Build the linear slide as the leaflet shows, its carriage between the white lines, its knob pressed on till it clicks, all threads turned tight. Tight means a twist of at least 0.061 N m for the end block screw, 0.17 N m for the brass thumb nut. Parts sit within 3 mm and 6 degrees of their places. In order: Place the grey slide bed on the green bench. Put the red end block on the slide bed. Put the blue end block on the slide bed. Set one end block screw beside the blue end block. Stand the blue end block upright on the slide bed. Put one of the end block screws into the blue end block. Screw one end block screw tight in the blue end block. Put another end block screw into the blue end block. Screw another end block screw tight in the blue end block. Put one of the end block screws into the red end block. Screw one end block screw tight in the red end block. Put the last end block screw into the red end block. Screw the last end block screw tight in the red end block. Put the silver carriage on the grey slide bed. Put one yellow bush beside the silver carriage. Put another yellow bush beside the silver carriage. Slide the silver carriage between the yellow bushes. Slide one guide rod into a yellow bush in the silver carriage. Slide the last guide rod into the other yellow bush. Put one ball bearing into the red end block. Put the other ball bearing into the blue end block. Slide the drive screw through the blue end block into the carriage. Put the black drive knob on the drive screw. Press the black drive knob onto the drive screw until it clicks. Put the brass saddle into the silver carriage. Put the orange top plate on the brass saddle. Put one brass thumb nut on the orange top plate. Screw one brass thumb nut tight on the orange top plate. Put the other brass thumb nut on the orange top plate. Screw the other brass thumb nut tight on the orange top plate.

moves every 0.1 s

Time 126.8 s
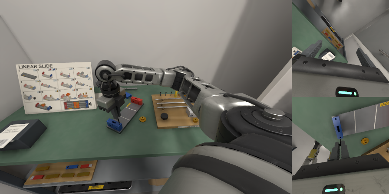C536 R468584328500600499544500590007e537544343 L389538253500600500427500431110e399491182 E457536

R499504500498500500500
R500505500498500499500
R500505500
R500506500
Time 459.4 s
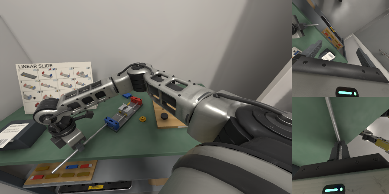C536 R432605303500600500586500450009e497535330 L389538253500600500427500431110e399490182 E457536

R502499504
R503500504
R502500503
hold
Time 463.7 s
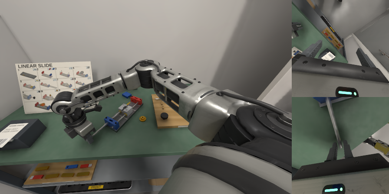C536 R436604310500600500586500450020e504534334 L389537253500600500427500431110e399490182 E457536

R487500479
R494500490
R499500498
hold
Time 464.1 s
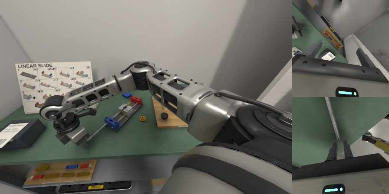C536 R434604305500600500586500450020e499535331 L389537253500600500427500431110e399490182 E457536

R500500500500500500487
hold
hold
hold
R501500502
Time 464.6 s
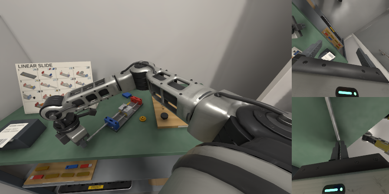C536 R434604305500600500586500450004e499535331 L389537253500600500427500431110e399490182 E457536

R502500504
R503500505
R503500505
R505500508
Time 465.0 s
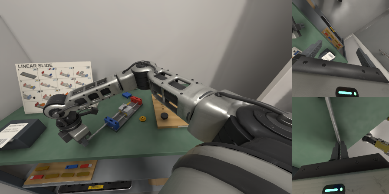C536 R435604307500600500586500450004e501535332 L389537253500600500427500431110e399490182 E457536

R508500514
R511500518
R512500520
R512500520
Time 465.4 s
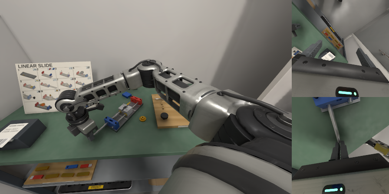C536 R439604314500600500586500450004e506534335 L389537253500600500427500431110e399490182 E457536

R512500520
R510500518
R508500513
R505500509
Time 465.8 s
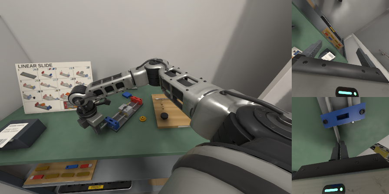C536 R443604322500600500586500450004e512534338 L389537253500600500427500431110e399490182 E457536

R504500506
R502500504
R501500502
hold
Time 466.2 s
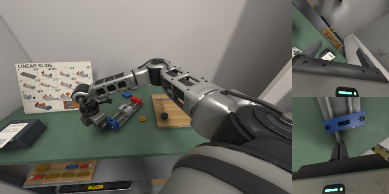C536 R444604324500600500586500450004e513534338 L389537253500600500427500431110e399490182 E457536

hold
R499494499
R500486499500500500517
R504478507
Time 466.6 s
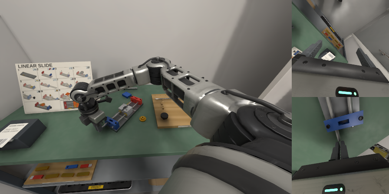C536 R444601324500600500586500450004e513533338 L389538253500600500427500431110e399490182 E457536

R511475519
R517476530
R521478536
R523480539
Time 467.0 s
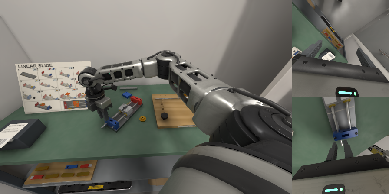C536 R451591335500600500586500450021e522528341 L389537253500600500427500431110e399490182 E457536

R524482541
R524485541e523492503
R524488542
R525493542
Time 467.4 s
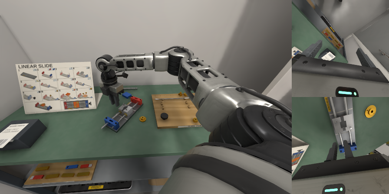C536 R461585353500600499586500450021e533526343 L389538253500600500427500431110e399490182 E457536

R525500542
R522511539
R519523533
R513533522501500500500
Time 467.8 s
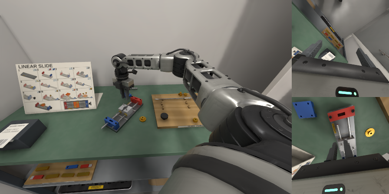C536 R471589370500600499586499450021e538529343 L389538253500600500427500431110e399490182 E457536

R507536511
R503523504
hold
hold
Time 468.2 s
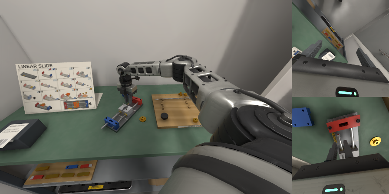C536 R473599373500600500586500450021e538533343 L389538253500600500427500431110e399490182 E457536

R500500500
R500501500
R499505500
R499509499
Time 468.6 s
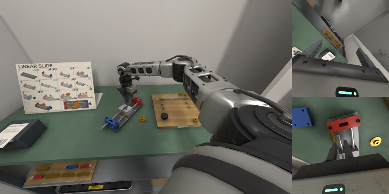C536 R473600373500600500586500450021e538534343 L389538253500600500427500431110e399490182 E457536

R500511499
R500510500
R500508500
R500507500
